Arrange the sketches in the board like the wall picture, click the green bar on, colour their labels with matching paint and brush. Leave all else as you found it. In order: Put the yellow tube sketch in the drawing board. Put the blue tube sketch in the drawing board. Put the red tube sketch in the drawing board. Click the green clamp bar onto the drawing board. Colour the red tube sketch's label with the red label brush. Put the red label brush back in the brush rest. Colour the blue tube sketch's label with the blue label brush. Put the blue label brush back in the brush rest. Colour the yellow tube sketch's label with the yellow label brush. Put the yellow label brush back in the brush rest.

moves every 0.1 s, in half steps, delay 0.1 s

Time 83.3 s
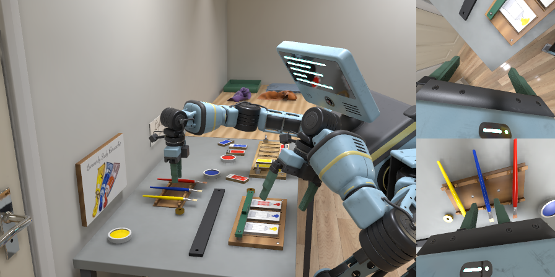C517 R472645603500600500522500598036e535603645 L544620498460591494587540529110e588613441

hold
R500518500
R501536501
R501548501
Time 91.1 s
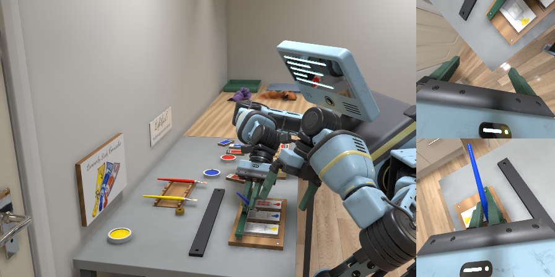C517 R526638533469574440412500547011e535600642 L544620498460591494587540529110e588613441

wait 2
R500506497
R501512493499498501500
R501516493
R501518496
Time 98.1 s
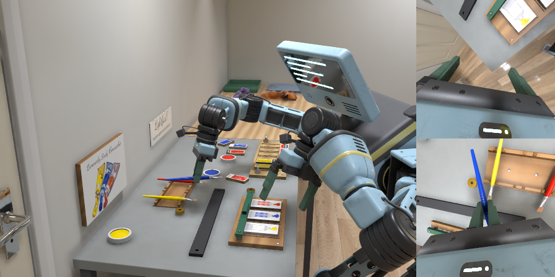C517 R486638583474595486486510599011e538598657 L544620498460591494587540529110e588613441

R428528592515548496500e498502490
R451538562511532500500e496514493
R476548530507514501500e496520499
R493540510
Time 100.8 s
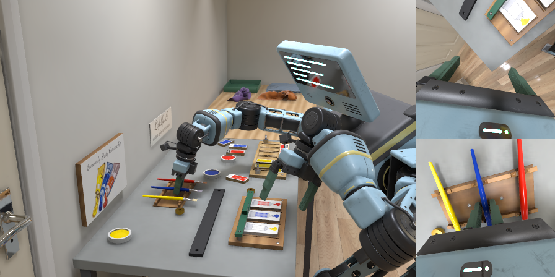C517 R471657603476597505523500597026e536605657 L544620498460591494587540529110e588613441

hold
hold
R500484500
R500464500
R499436499
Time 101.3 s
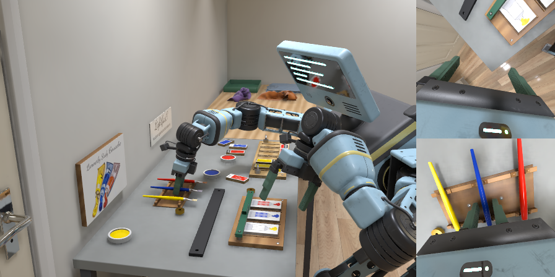C517 R471656603476597505523500597030e536604657 L544620498460591494587540529110e588613441

R499420499500500500506
R499432499
R499458501
R499482501
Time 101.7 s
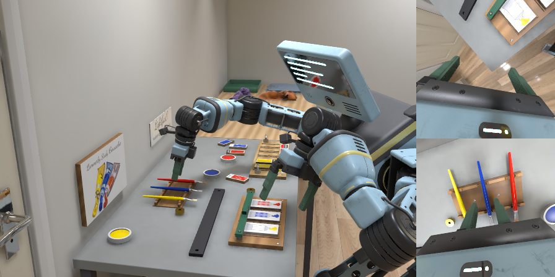C517 R471642603476597505523500597036e537598655 L544620498460591494587540529110e588613441

hold
hold
hold
hold
B500500504
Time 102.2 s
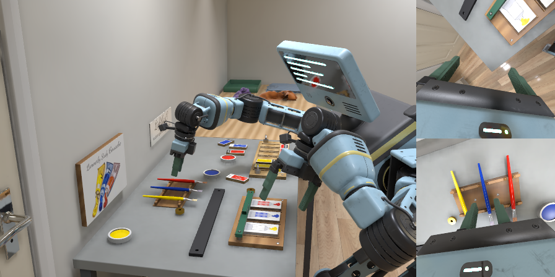C517 R471639603476597505523500597036e537597655 L544620498460591494587540529110e588613441

B501501514
B502503528
B503505542
B503506554
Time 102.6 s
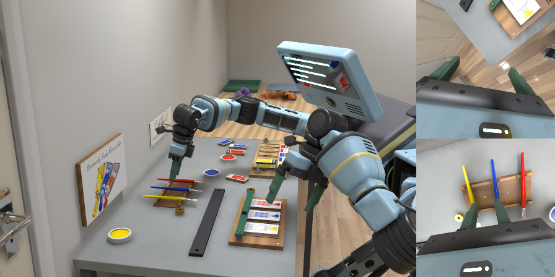C517 R469639592476597504517500599036e534597650 L548620491460591491585540534110e594613438

B504507563
B504507569
B504508572
B504508572
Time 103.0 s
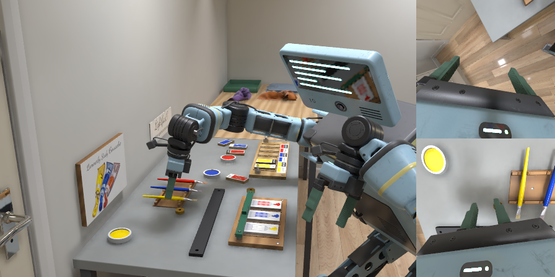C517 R469640554476597499498500600036e521597624 L566620470463591484577540550110e619613427

B504507568
B504506561
B504505552
B503504540
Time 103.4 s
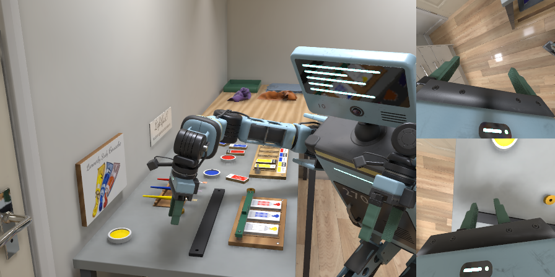C517 R476639515476597494478500598036e513597594 L588620453467591477565540565110e650613421

B502503527
B501502512
hold
hold
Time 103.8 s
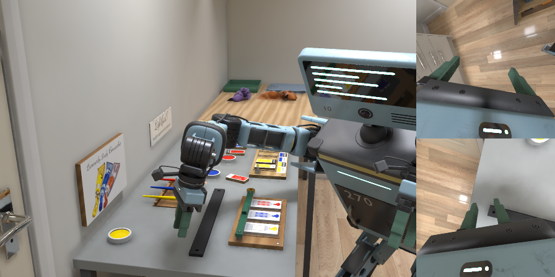C517 R480639502477597493471500596036e512597580 L596620447468591475560540569110e663613421

hold
hold
hold
R497500514499502501500
R493498533497506500500
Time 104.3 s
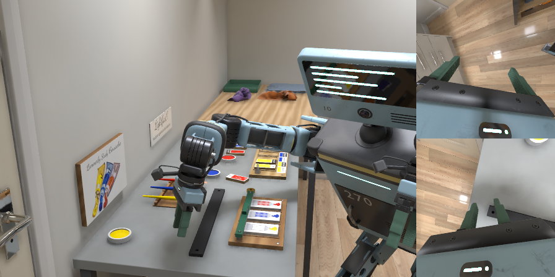C517 R480639502477597493471500596036e512597581 L596620448468591475561540569110e662613420

R487496565494512500500
R483496592492516500500
R479496611492518500500
R479496619493520499500
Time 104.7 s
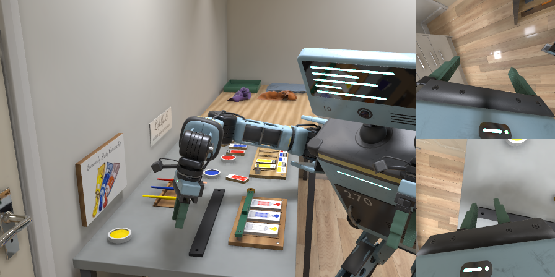C517 R477639516475596491479504598036e508597595 L596620448468591475561540569110e662613420

R479498625493522496500
R481502626494522492500
R481504626498522487500e519510599
R481506626501522484500
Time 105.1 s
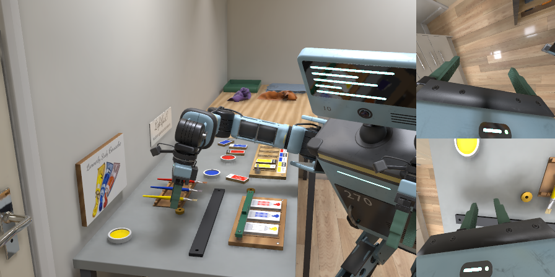C517 R473639543476596489495510599036e509601621 L596620448468591475561540569110e662613420

R484510626505522480500
R486516626508522474500
R486518615511522474500
R487518599511518477500
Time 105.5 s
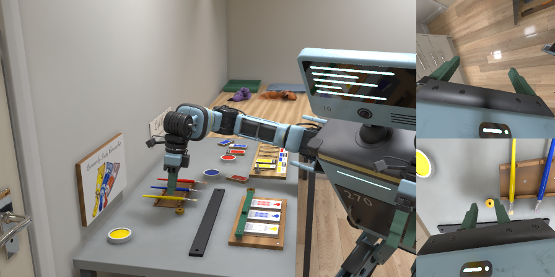C517 R469641570489599494513507599036e514604638 L596620448468591475561540569110e662613420

R494518561508510486500
R498518523
R500512503
hold
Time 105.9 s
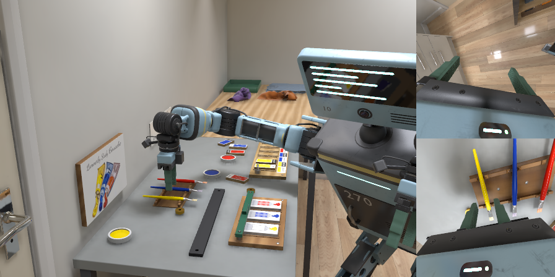C517 R468645584500600500522500598036e516607642 L596620448468591475561540569110e662613420

hold
hold
hold
R500516500
R499536501
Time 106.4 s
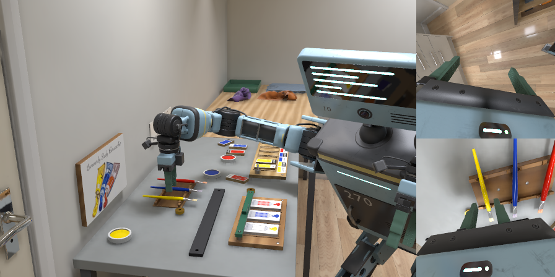C517 R468645584500600500522500598036e516607642 L596620448468591475561540569110e662613420

R499550501
R499552501e502510510
R500540503e500504506
R501522501
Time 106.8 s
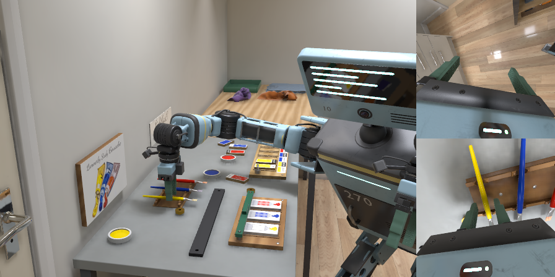C517 R468655585500600500522500598036e516610644 L596620448468591475561540569110e662613420

R500508500
hold
R500500500
R500500500500500500464
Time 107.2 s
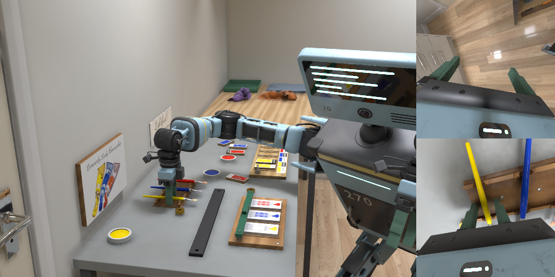C517 R468658585500600500522500598036e516610644 L596620448468591475561540569110e662613420

hold
hold
hold
hold
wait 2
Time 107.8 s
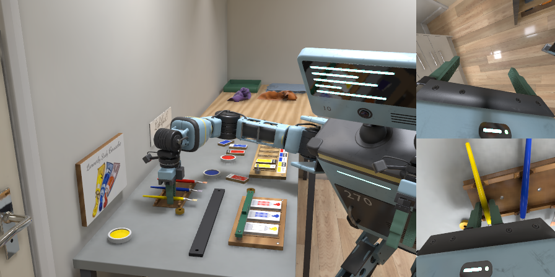C517 R467658585500600500522500598012e516610644 L596620448468591475561540569110e662613420

hold
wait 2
R500488500
R499472499499500501500
R493446487497496503500
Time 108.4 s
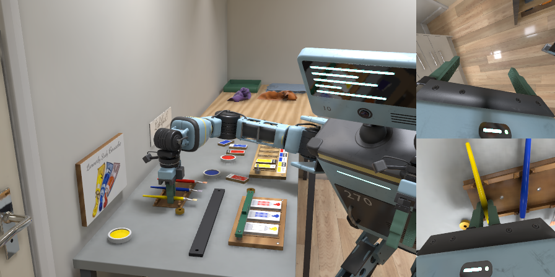C517 R467657585500600500522500598011e516610644 L596620448468591475561540569110e662613420

R483428475496490507500
R462430444493478518500
R441442415491466530500
R430456396491458536500e478472434
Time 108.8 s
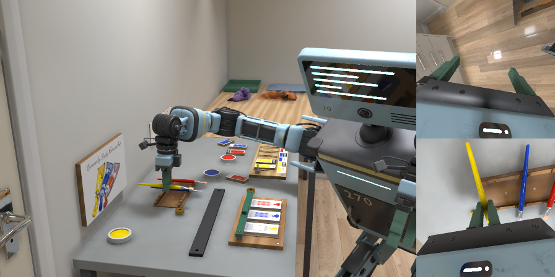C517 R463644579493600496513505599011e514606639 L596620448468591475561540569110e662613420

R426466389491456538500
R425472388492456543500
R425476388495456545500
R423478389499458547500
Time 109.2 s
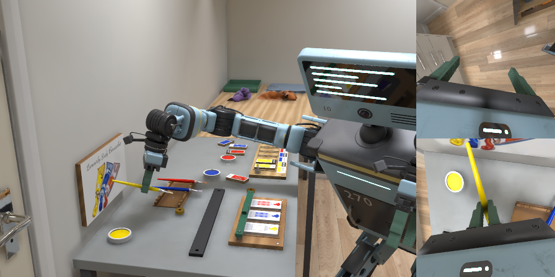C517 R448635555469594484479509597011e510602624 L596620448468591475561540569110e662613420

R423482387502460547500
R425484385505462549500e494502417
R429488392505464549500e496502418
R448506422505474538500
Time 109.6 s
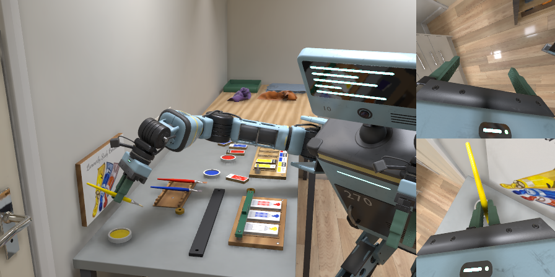C517 R431631531445579473450495586011e507602606 L596620448468591475561540569110e662613420

R470526454505484524500
R486530480
R494522494500498503500
R499510499
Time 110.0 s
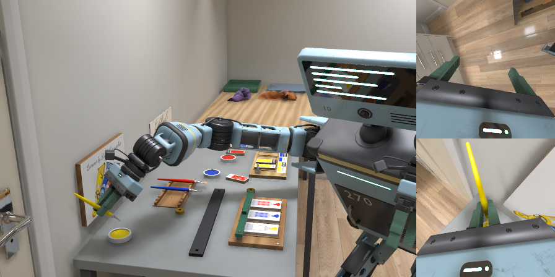C517 R423634519435568467441482579011e507604597 L596620448468591475561540569110e662613420

R500504500
hold
hold
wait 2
R503508500
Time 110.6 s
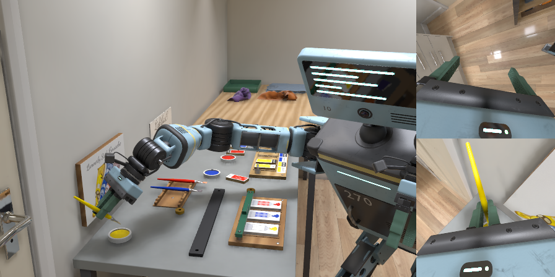C517 R423635519435568467441482579011e507605597 L596620448468591475561540569110e662613420

R504516499
R504526496
R504532496
R501528496
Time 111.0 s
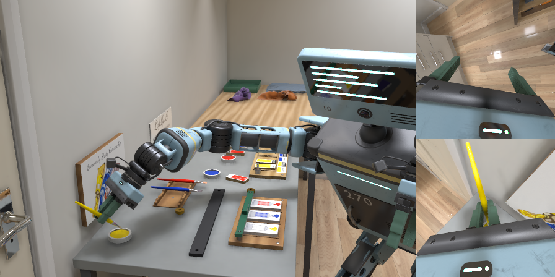C517 R424640518435568467441482579011e507606597 L596620448468591475561540569110e662613420

R497520494
R494512492
R493506490
R491504492497500500500
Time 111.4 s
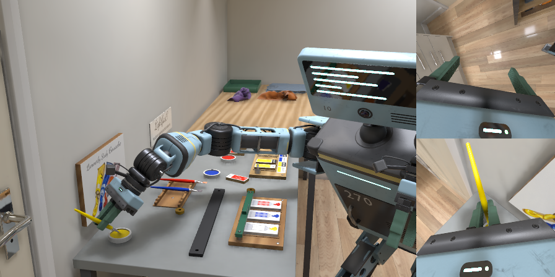C517 R423643517435569467441481579011e507608596 L596620448468591475561540569110e662613420

R494502494
R497502497
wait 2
R499486499
R504466499
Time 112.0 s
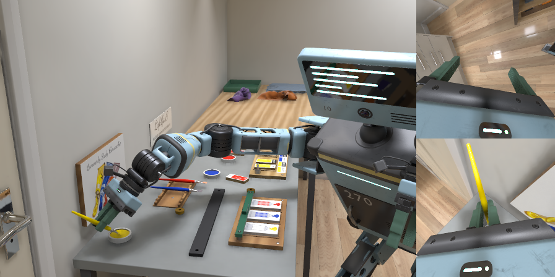C517 R422643516435569467441482579011e507609594 L596620448468591475561540569110e662613420

R530438498499496499500
R559428499500492497500
R592446500500490494500
R617476497498486490500
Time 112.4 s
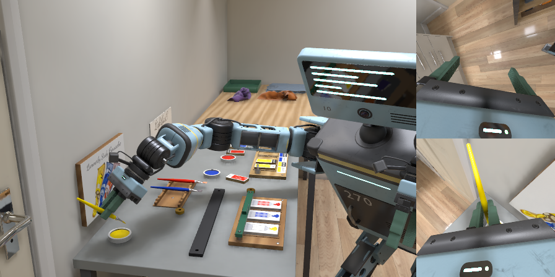C517 R429632516436568464439483577011e507604599 L596620448468591475561540569110e662613420

R629490497498484490500
R631494497498484490500
R633496495498482490500
R634500496498482490500e506490534
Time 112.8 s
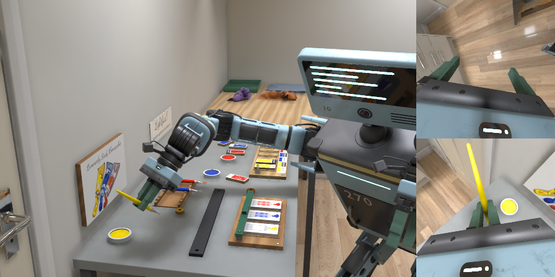C517 R455628515444571457430487570011e508601612 L596620448468591475561540569110e662613420

R634502496497484492500e508486532
R634504496497484492500
R633506495497482492500
R631510497494482492500
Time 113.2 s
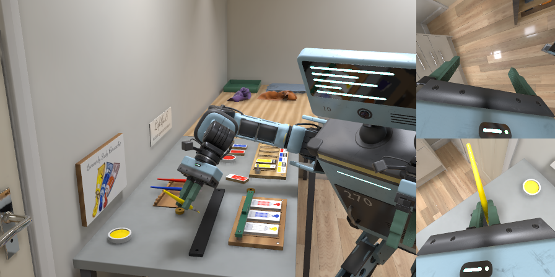C517 R484628514454573449421492561011e509599619 L596620448468591475561540569110e662613420

R633512498494484492500
R629514497496484493500
R606526497497486494500e498496487
R578538497499490496500
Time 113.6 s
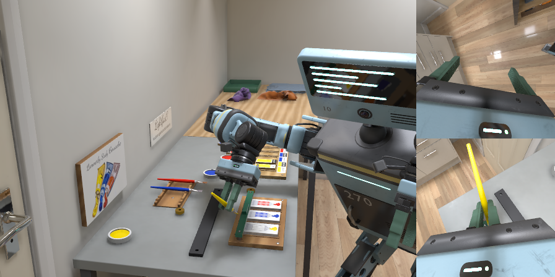C517 R513630514464573441414498551011e509599619 L596620448468591475561540569110e662613420

R542536499
R514528500499498499500
R500516500
hold
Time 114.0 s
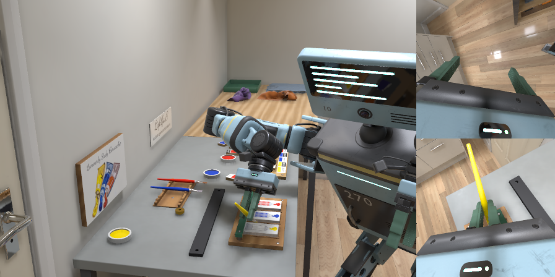C517 R523637513468572439412500547011e508600617 L596620448468591475561540569110e662613420

R500500500
hold
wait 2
R496504496
R494510492501498501500
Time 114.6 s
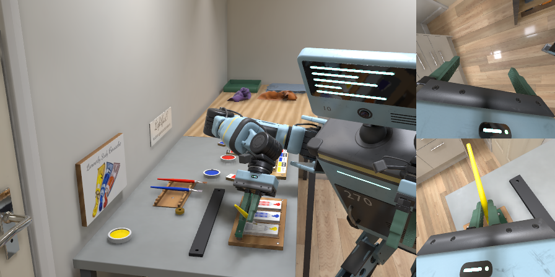C517 R523638513468572439412501547011e508601617 L596620448468591475561540569110e662613420

R496516493
R497520494
R499516496
R500508500
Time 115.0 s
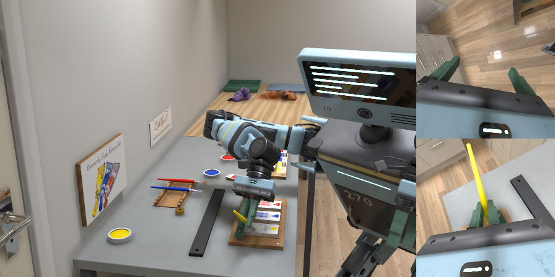C517 R522642512468573439411500546011e508602616 L596620448468591475561540569110e662613420

R503506511500500500500
R506506520
R507502524
R509502522
